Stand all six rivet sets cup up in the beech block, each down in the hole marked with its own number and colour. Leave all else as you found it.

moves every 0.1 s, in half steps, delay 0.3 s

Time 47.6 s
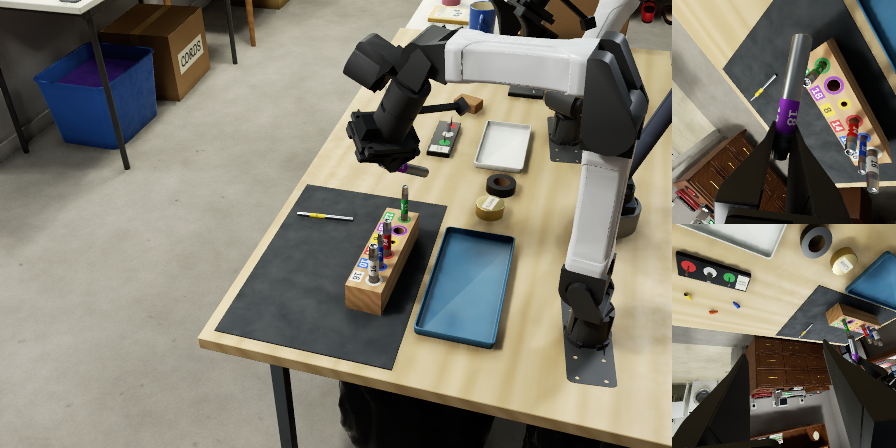C537 R579638560447582479536500407075 L518653493458586530519541411017

L475478510477532583500
L473484522485524571500
L477492524494514550500
L484494517503506532500
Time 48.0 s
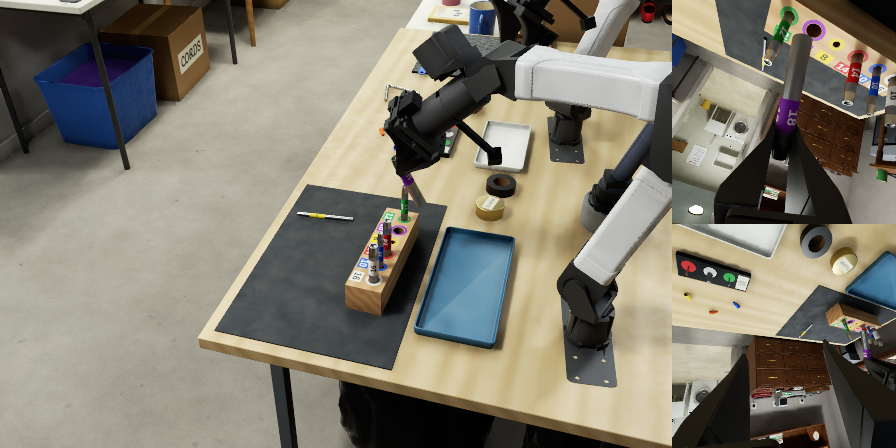C537 R579638560447582479536500407075 L519652489426561528476515404017

L489486510
hold
hold
L489468510
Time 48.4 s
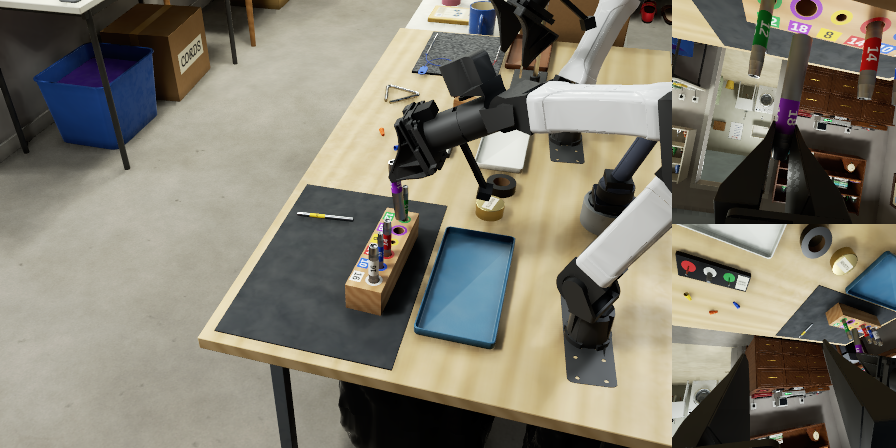C537 R579638560447582479536500407075 L517656490418548530468504405017

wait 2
L487482510507498509500
L488494512507496507500
L488502512
L488500512
L487496510509496509500
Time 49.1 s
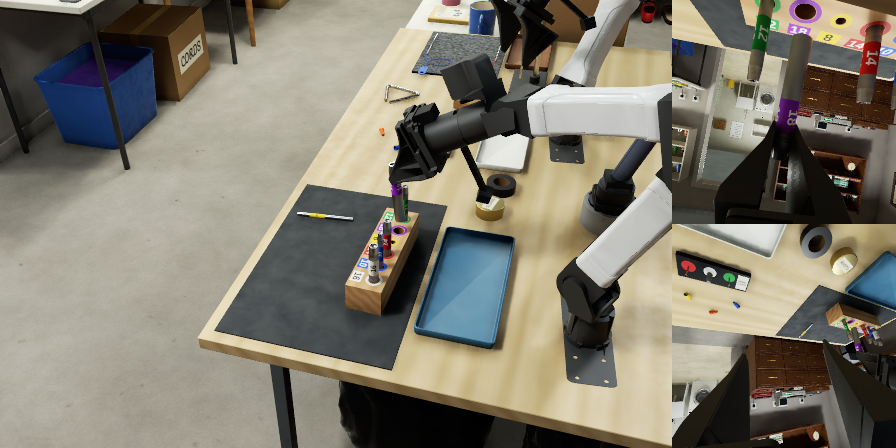C537 R579638560447582479536500407075 L517658491418548530468504405017

L489496510509496507500
L493500505505498503500
L496504503500498502500
L491500505
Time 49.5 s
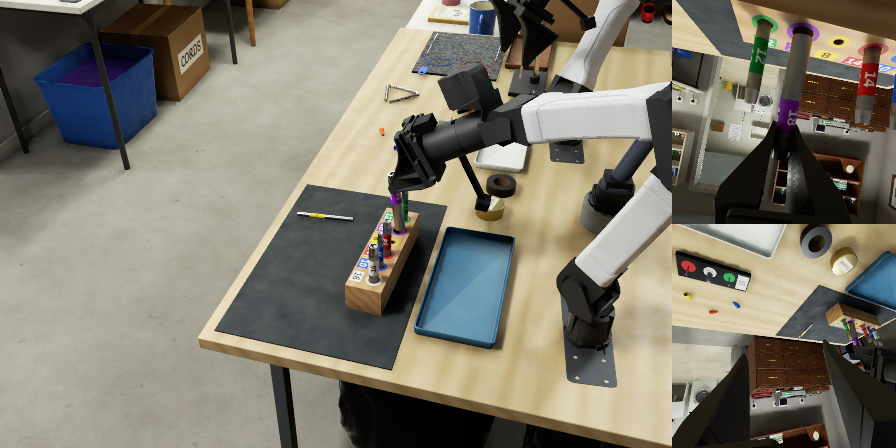C537 R579638560447582479536500407075 L517663491418549529469504405017

L485492504505498507500
L494492503506500513500
L508492499509500519500
L511488494510498523500
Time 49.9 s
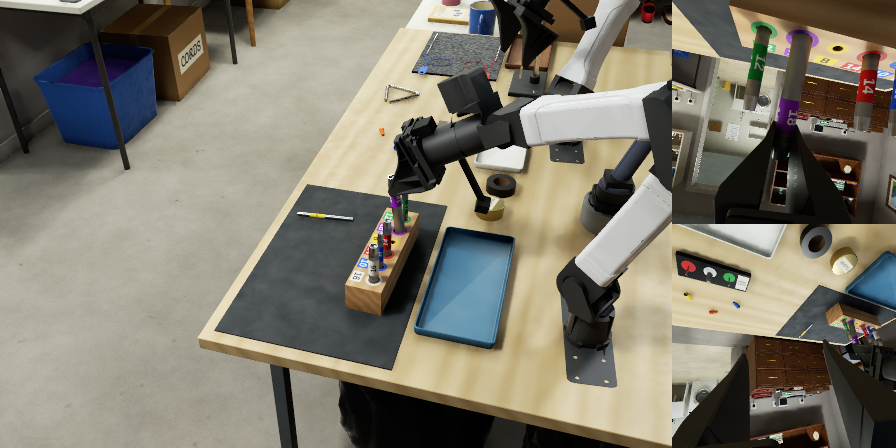C537 R579638560447582479536500407075 L516664491418550528470504405017

L513494494507500521500
L508512499504500515500
L500528502503500508500
L496530503
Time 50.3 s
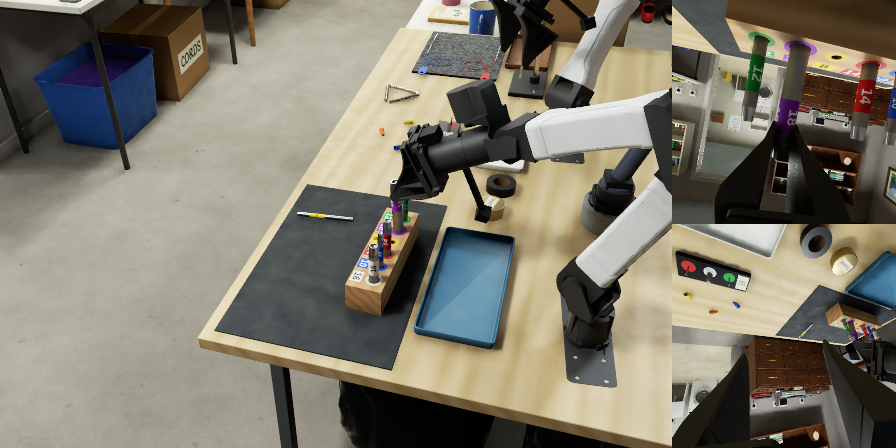C537 R579638560447582479536500407075 L519665490414541530469504405017

L497524505503500504500
L497512505
hold
L499498504
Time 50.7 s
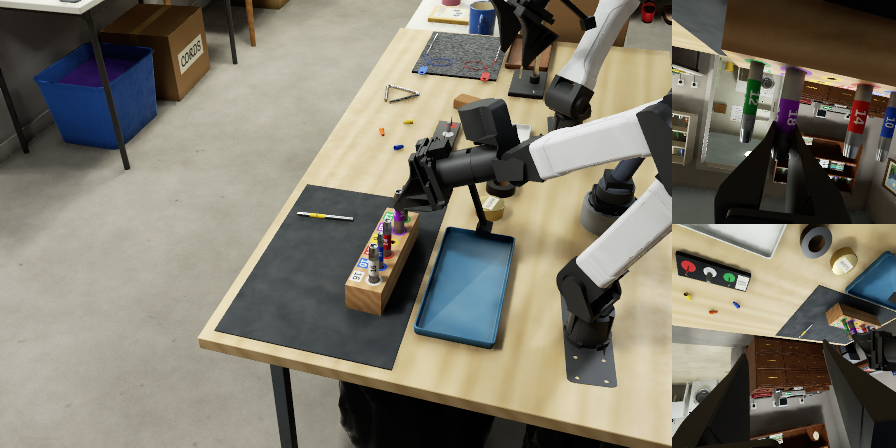C537 R579638560447582479536500407075 L519672490412538530469504405017

hold
L496498503503500504510
L496498503503500504508
hold
hold
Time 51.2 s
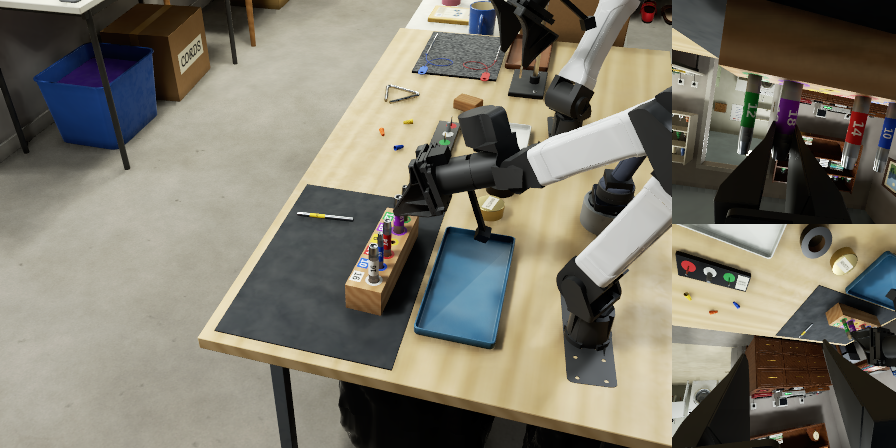C537 R579638560447582479536500407075 L519672490412536530469504405026

L500498500500500500500
L512482496500500498500
L521460495497498492500
L508428499490490477500
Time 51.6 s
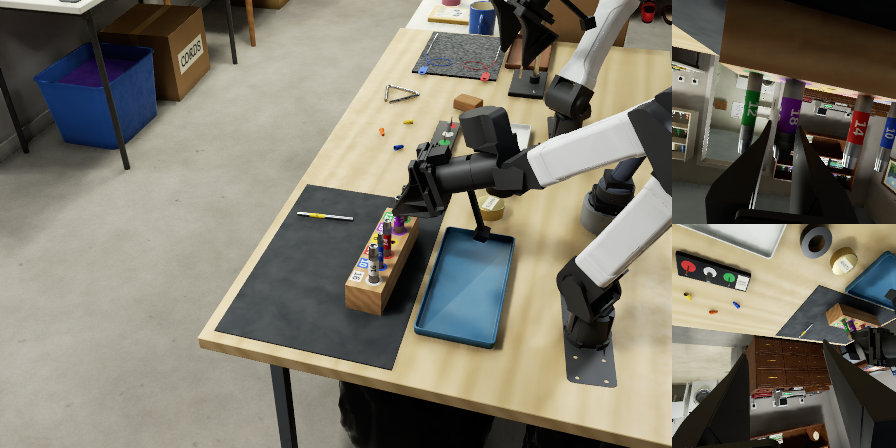C537 R579638560447582479536500407075 L519672490412536531469505405025

L485416508484484462500
L455452535485486454500
L432514557486488448500
L419568567483492446500
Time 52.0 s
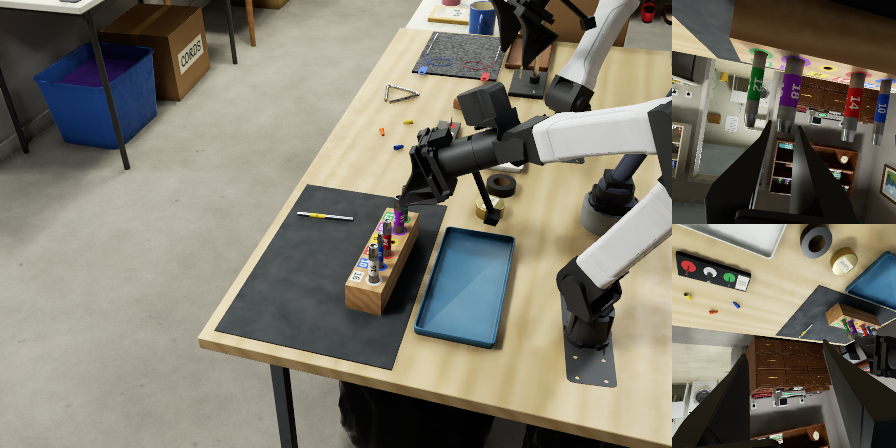C537 R579638560447582479536500407075 L520662490417551523475502403025

L418586570483494446500
L419580567485496454500
L421574565488498461500
L434576555493498469500
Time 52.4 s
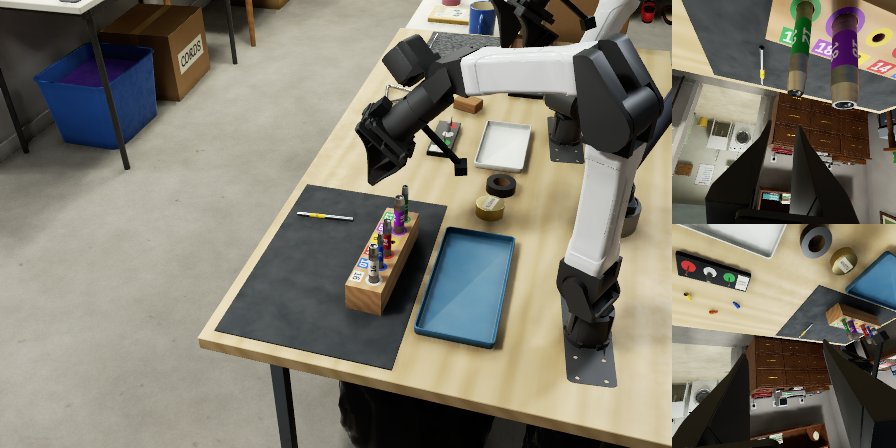C537 R579638560447582479536500407075 L505668504438577513480501402025

L448578543498498474500
L471570521499498482500
L487554508498500490500
L496532501
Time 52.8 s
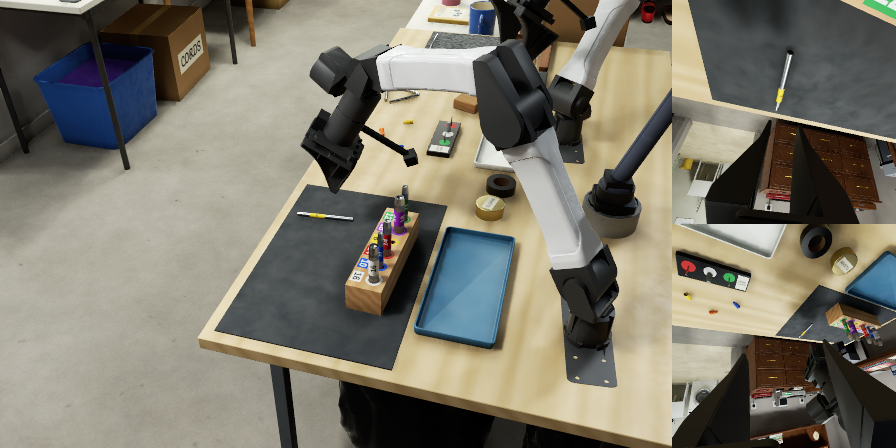C537 R579638560447582479536500407075 L490681516455589510481501402025

hold
hold
hold
hold
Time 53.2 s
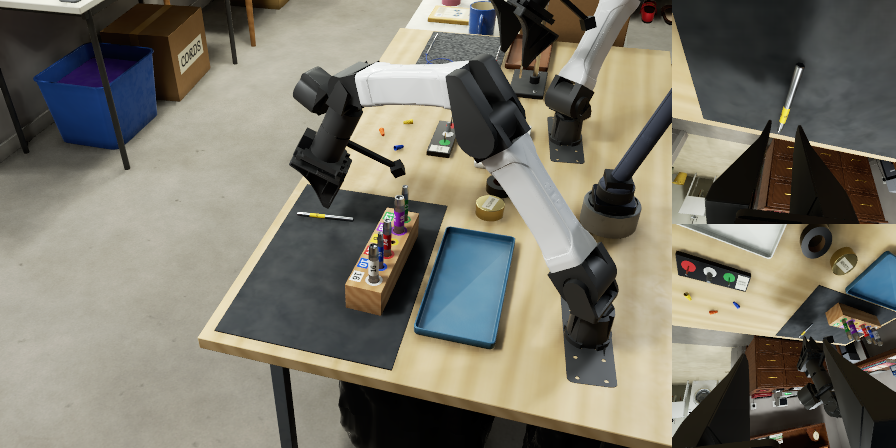C537 R579638560447582479536500407075 L489687517458590509481501402025

L496526501
L492544499
L493552497499500496500
L495548497
L498532498
hold
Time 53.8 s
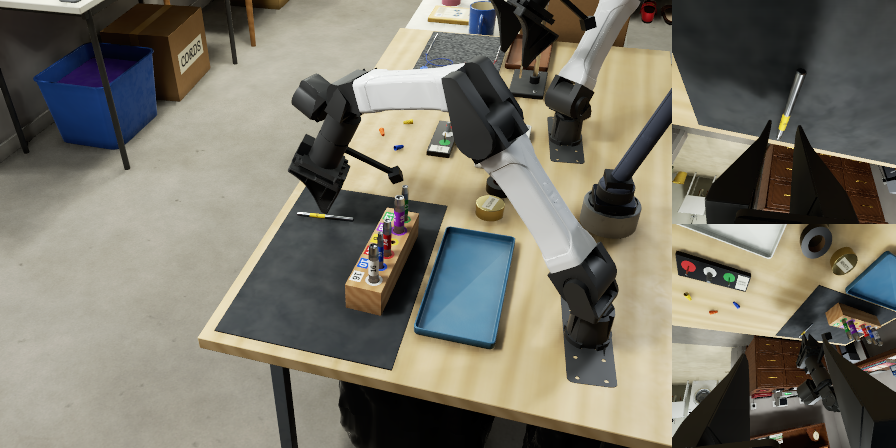C537 R579638560447582479536500407075 L488693517458590509482501402025

L500514500500500498475
hold
L500514498
hold
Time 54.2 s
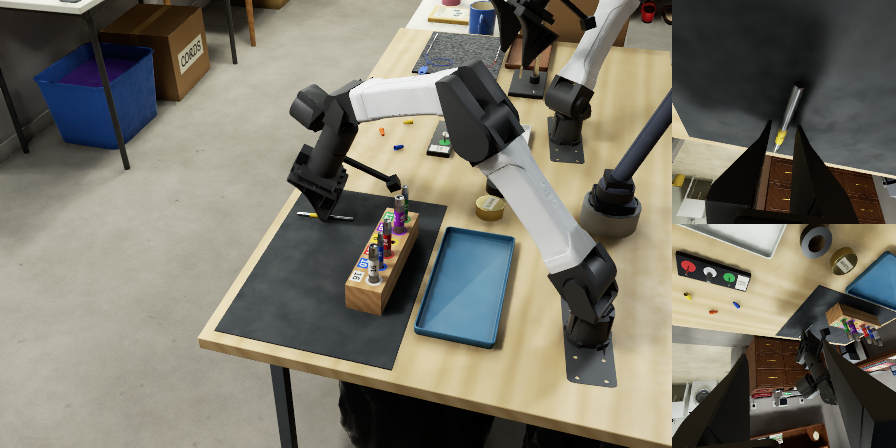C537 R579638560447582479536500407075 L487696517459591509482502402016

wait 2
L506486497500498500500
L511460492500490500500
L516452471500458500500
L519456456502426502500
L520470446503404504500
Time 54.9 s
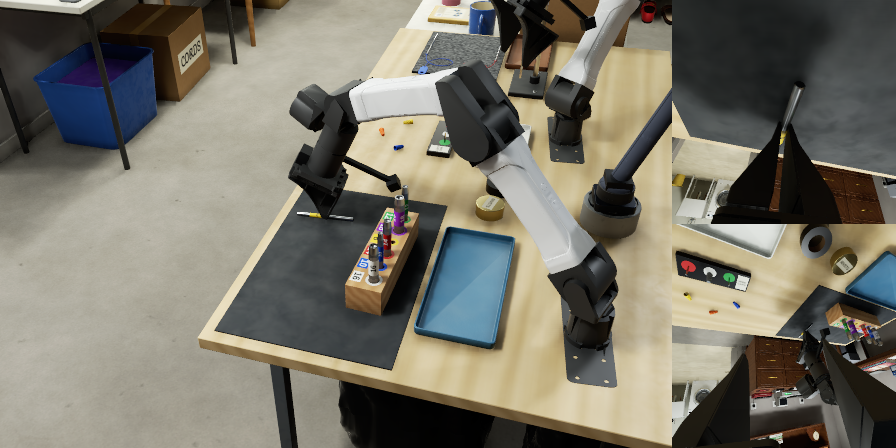C537 R579638560447582479536500407075 L488694517459591508483501402007

L524486444505398503500
L521500440503396504500
L520508436501400504500
L514514449499420504500
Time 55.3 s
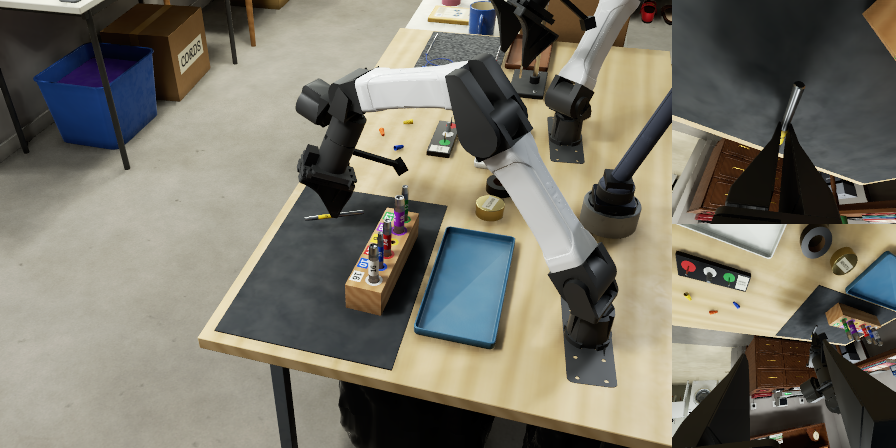C537 R579638560447582479536500407075 L493690508461591487533501406007

L512522460498440502500
L506522477500466502500
L504526487
L503518493498496500500
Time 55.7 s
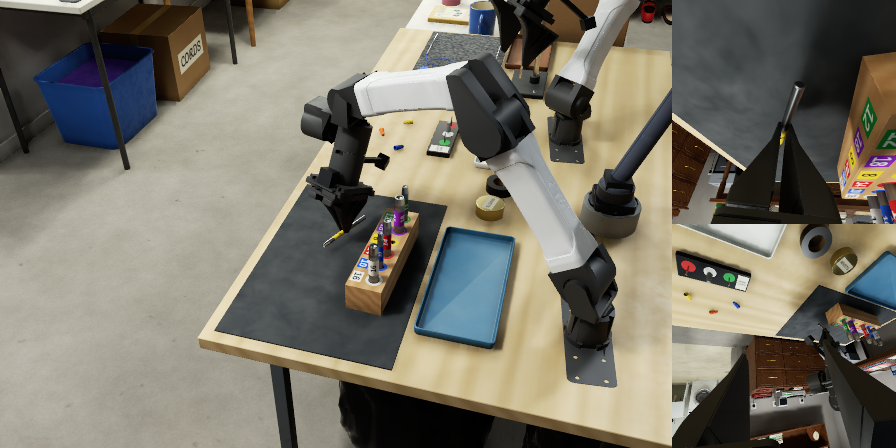C537 R579638560447582479536500407075 L497693498474591467582502443007

hold
hold
hold
hold
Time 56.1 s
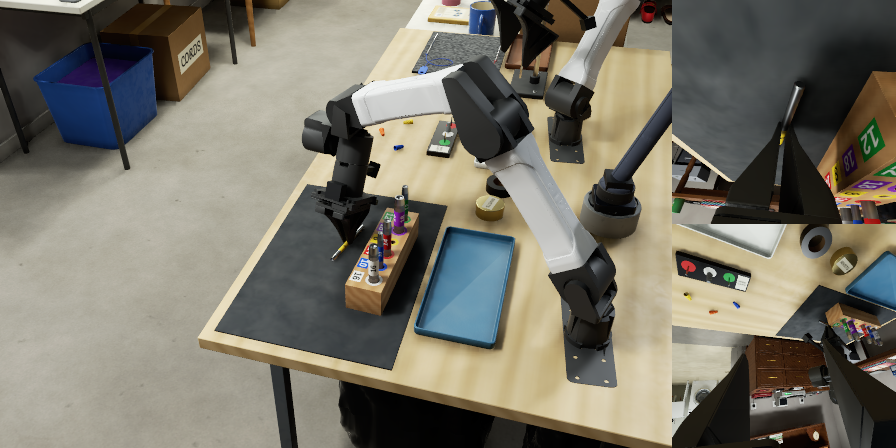C537 R579638560447582479536500407075 L497696496477591465587503451007

L499508496498498500517
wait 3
L490502500510498498500
L488492498523498490500
L485490494541500479500
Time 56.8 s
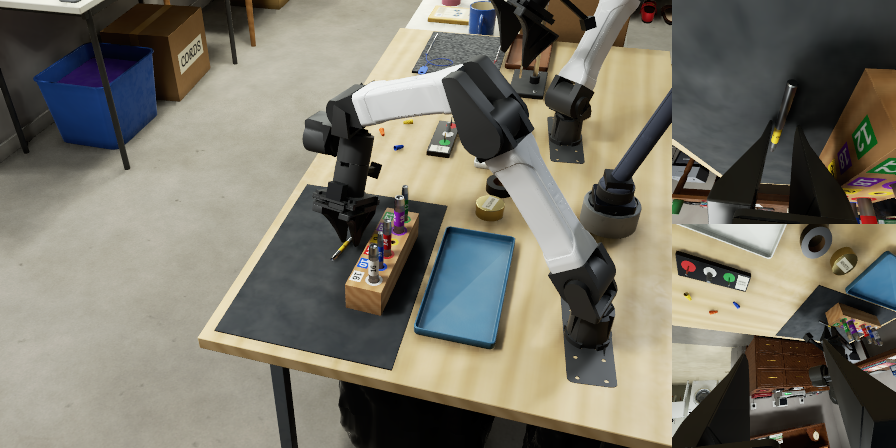C537 R579638560447582479536500407075 L498696495478591464587501451023

L484494486560500468500
L483496482571500461500
L485494480572500458500
L485502484561502466500
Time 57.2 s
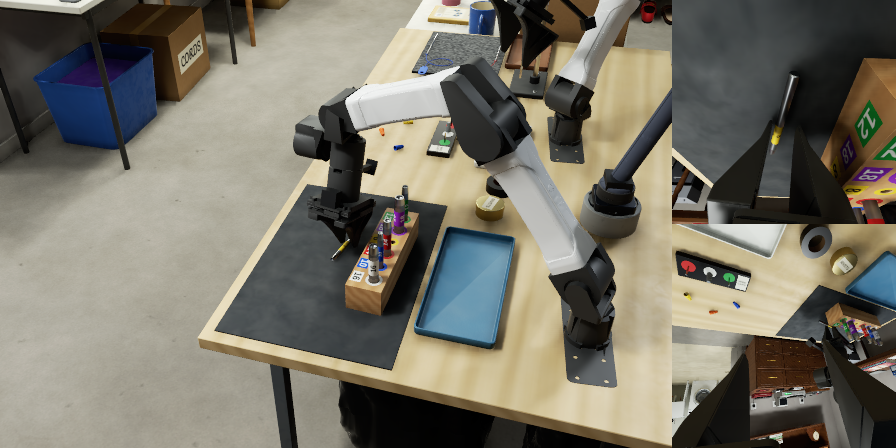C537 R579638560447582479536500407075 L497696494490598482587500451024

L490516489541500475500
L496520490520500487500
hold
L502510498502500498476
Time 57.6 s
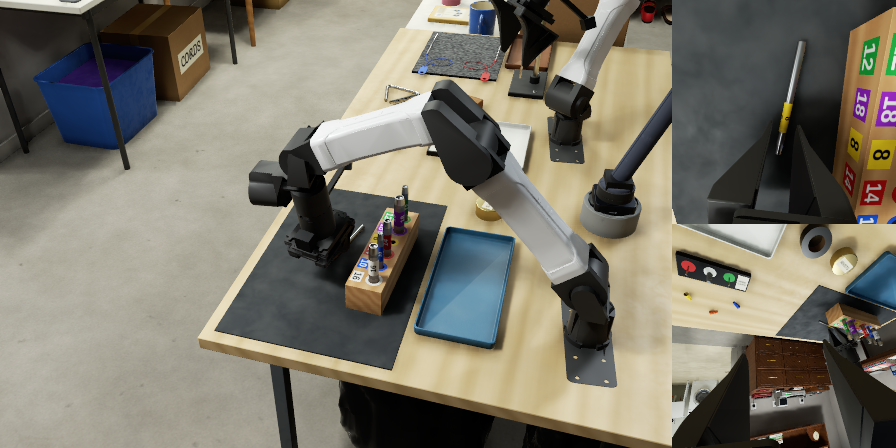C537 R579638560447582479536500407075 L494696490515595526587500451024

hold
L502510502
hold
hold
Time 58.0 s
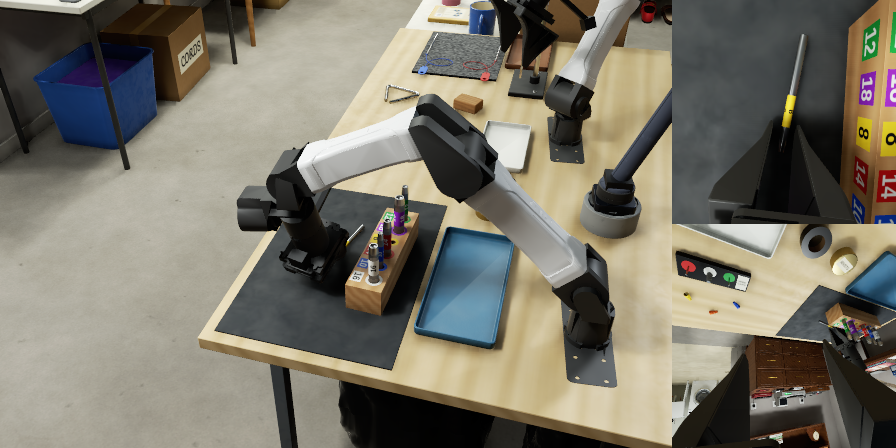C537 R579638560447582479536500407075 L494696490518593532587500451007

hold
L501484504500502500500
L505454507501504504500
L514412510504512515500
L528378512508522527500
L543358514511534543500
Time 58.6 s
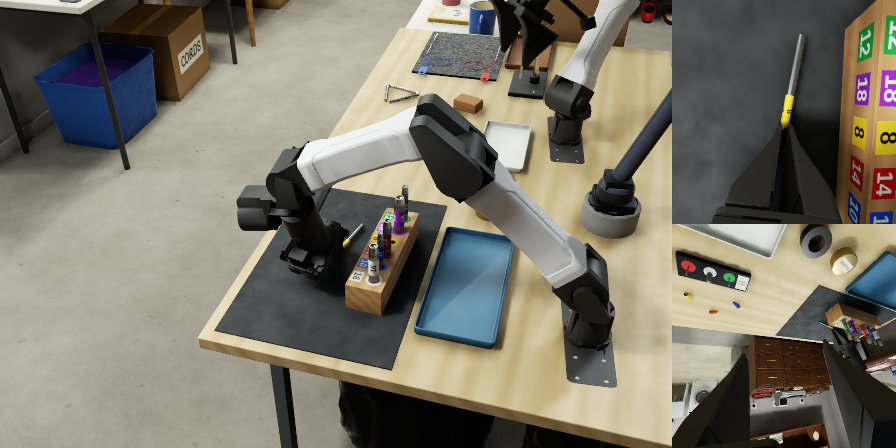C537 R579638560447582479536500407075 L495694490519593531587499450007

L556362511512540551500
L567378502509542555500
L565402490503542558500
L563430474490544566500
